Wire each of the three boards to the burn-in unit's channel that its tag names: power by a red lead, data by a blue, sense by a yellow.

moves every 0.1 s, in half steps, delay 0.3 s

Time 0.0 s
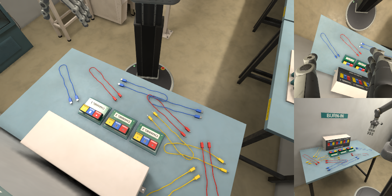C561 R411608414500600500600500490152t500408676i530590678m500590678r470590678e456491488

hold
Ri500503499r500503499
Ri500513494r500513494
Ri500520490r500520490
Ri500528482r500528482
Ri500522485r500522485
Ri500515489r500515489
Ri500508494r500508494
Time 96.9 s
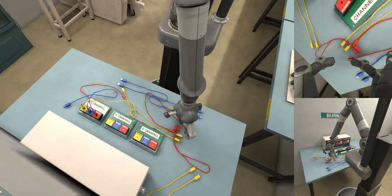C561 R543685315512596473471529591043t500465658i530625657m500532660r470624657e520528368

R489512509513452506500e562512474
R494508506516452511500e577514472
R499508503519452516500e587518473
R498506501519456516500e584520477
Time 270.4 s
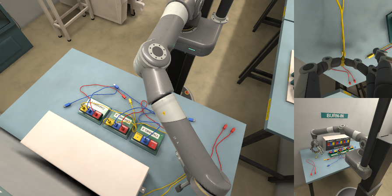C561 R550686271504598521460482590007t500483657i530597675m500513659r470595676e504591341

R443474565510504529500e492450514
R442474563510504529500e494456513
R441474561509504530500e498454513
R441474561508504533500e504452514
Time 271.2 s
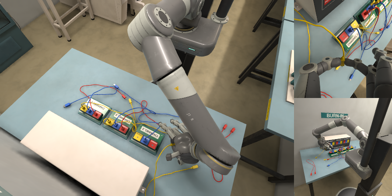C561 R524675298462586533482458589007t500483657i530596676m500513659r470595676e502568347

R432476523498518539500e526482496
R430476512495520538500e528488492
R433476501491522538500e531492490
R433480494487522541500e535504484
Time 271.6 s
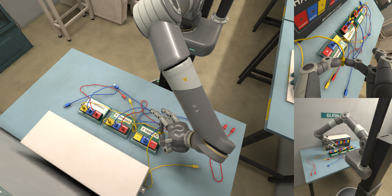C561 R511670306445575538501455589007t500483657i530596676m500513659r470595676e507561348

R438484486488522545500e542516477
R445490487485520549500e551528469
R455500488485516552500e559540466
R462512491486512553500e560556464
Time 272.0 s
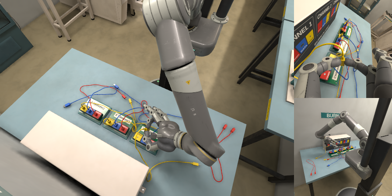C561 R494664305430557544532469590007t500483657i530596676m500513659r470595676e514561345

R474528495488508542500
R487540498492504526500
R497538502498502513500
R502530503
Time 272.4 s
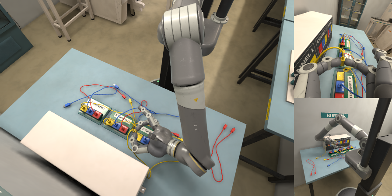C561 R485666303419534547548494587007t500483657i530596676m500513659r470595676e526572338

R502516503
R499504503499498498500
hold
hold
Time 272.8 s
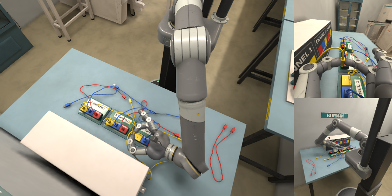C561 R485672303417529548549497587007t500483657i530596676m500513659r470595676e529579335

hold
R504516502t500516491m500475483r500501500
R509534506t500518489m500472480
R512546509t500519489m500471479e503534493
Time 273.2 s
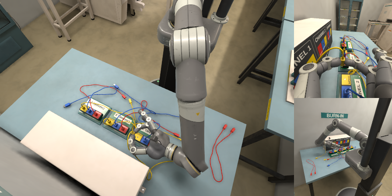C561 R485672304417530547549497587007t500483657i530596676m500513659r470595676e529578336

R513550511498500501500i500499500r500499500e505538492
R511548510t500519488e503538493
R510544508
R506538506
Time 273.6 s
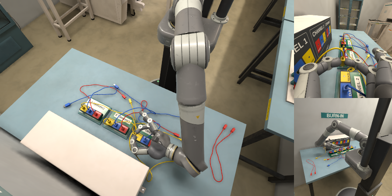C561 R487681305417530547549498587006t500484657i530595676m500513659r470596676e530585334

R502528503
R501518502
R500512500
R500512500
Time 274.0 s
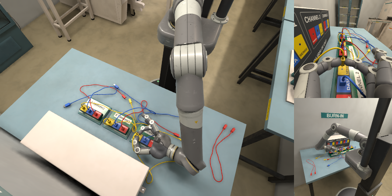C561 R488689307417530547549498587006t500484657i530595676m500513659r470595676e531592333

R500514500
hold
hold
hold
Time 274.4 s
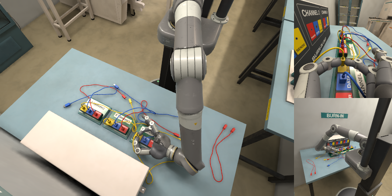C561 R488693306417530547549498587006t500484657i530595676m500513659r470595676e531594333

hold
hold
hold
hold
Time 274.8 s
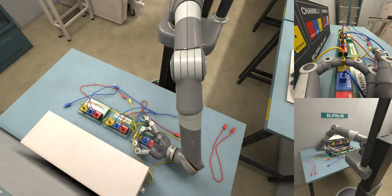C561 R488693306417530547549498587006t500484657i530595676m500513659r470595676e531594333

hold
hold
hold
hold
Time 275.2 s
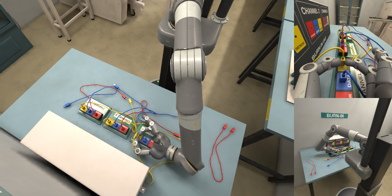C561 R488693306417530547549498587006t500484657i530595676m500513659r470595676e531594333

hold
R500508500
R499516498
R497518499
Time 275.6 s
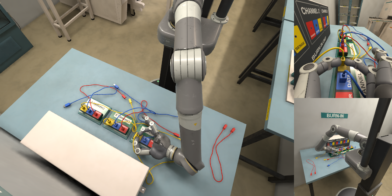C561 R488693306417530547549498587006t500484657i530595676m500513659r470595676e531594333

R497518499
R498516501
R498518501
hold
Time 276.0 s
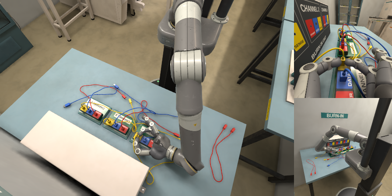C561 R488694306417530547549498587006t500484657i530595676m500514659r470595676e531596333

R498518501
hold
hold
R498520501
R498522501
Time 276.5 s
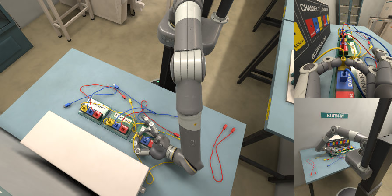C561 R488694306417530546548499588006t500485657i530595676m500514659r470595676e531596333

R498524501
hold
R498522501
hold
R498520501
R500510500
R499500498t500517489
R499498498t500512493i500508496m500477486r500508497
Rt500502498i500520489m500492495r500520489
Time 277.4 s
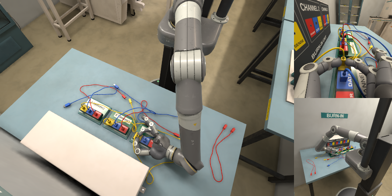C561 R488695306417531546548499587006t500485657i530595676m500514659r470595676e531596333

R499500498t500495501i500524486m500504500r500523486
Rt500494501i500520487m500505500r500518488
Rt500494502i500513489m500505501r500514489
Rt500496501i500507494m500504501
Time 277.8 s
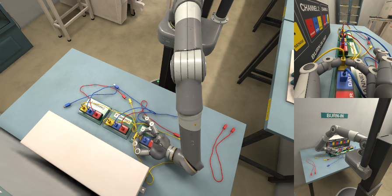C561 R488694306417530547549498587009t500483657i530611667m500515659r470611668e532596333

Rm500502500
R500498500499500498500m500499500
R500490500494500490500t500501500m500499500e469468507
R498480501486498478500t500501500
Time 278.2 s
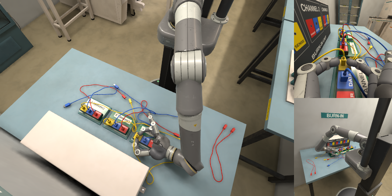C561 R488694306417530547549498587019t500478658i530624657m500520660r470624657e532596333

R493474504481498469500
R494476506480498468500
R496480505483498473500
R496486505488500480500t500504500m500496500
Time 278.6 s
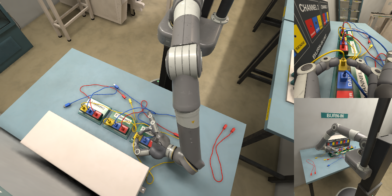C561 R488692306421542543547499588018t500479658i530625657m500520660r470625657e522583336

R498492504493500488500m500495500
Rt500504500m500495500
Rt500504500m500495500
Rm500495500
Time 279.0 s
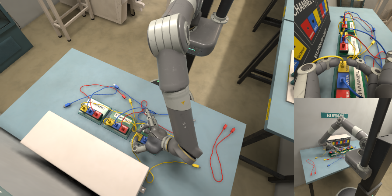C561 R487688307429561536546501589015t500480658i530625657m500518660r470625657e512571342

Rt500504500m500495500
Rt500504500m500495500
Rt500504500m500495500
Rt500504500m500494500
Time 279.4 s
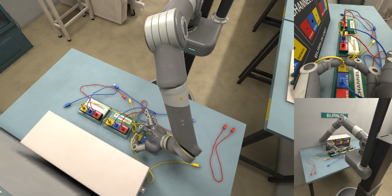C561 R487688307430561536546501589003t500485658i530625657m500511660r470625657e512571342

Rt500502499m500499499
Rt500508495i500497502m500487492r500497503
Rt500515489i500494505m500476483r500493506
R498502501t500521485i500493506m500468475
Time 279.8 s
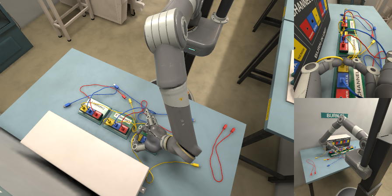C561 R487688307430561536546501589000t500486659i530625657m500510662r470625657e512571342

R498506501t500520486i500492506m500469476r500492506
R500510500i500492506m500471478r500492506
R500512500t500518488i500492506r500492506
R500516500t500517490i500492505m500472481r500492505
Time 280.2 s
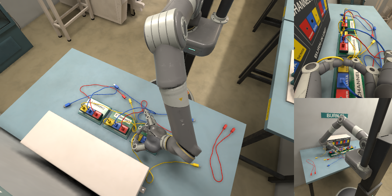C561 R487689307430561536546500589000t500489657i530618663m500508659r470618663e512571342

R500520500t500514492i500492505m500475484r500492505
R500522500t500512493i500492505m500478487r500492505
R500524500502502499500t500510495i500493504m500481490r500493504e493520497
R498526501t500508497i500498501m500485493r500497501
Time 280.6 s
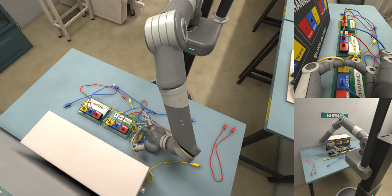C561 R487689307430561536546501589000t500489656i530608670m500508658r470608669e512572342

R499526503t500506498i500502498m500487495r500502499
Ri500505497m500487495r500505497
Rt500504500i500506496m500490498r500506496
R501524502t500501501i500507496m500494500r500506496
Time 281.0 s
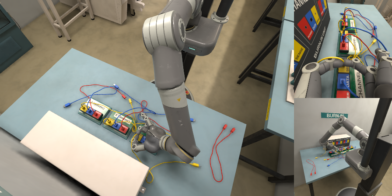C561 R487690307430562536546501589000t500490655i530603672m500508657r470603672e511573342

Rt500502501i500506496m500493499r500506496
hold
Rt500503500i500503498m500491498r500504498
hold
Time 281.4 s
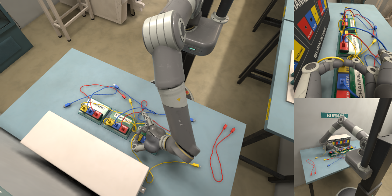C561 R487690307430562536546501589000t500489655i530611667m500509658r470611667e511573342

Rt500504500m500490497r500501500
R499528503
R499532503t500505499i500499501m500488496
Rr500501499
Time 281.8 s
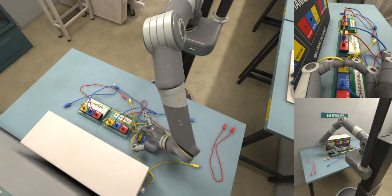C561 R487690307430562536546501589000t500489655i530613666m500509658r470614666e511573342

Rt500506499i500498502m500487496
hold
Ri500498501m500485495r500498501
R501528502t500507498i500499500m500485494r500497502
R500512500i500499500m500484494r500496503
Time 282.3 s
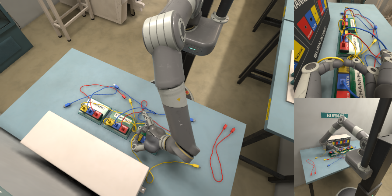C561 R486690307430562536546501589000t500490655i530612667m500509657r470615665e511573342

R502500499i500499500r500497502
R499500498t500502500i500503498m500492497r500502499
Rt500494501i500510493m500504500r500509493
Rt500489502i500512491m500511501r500513490
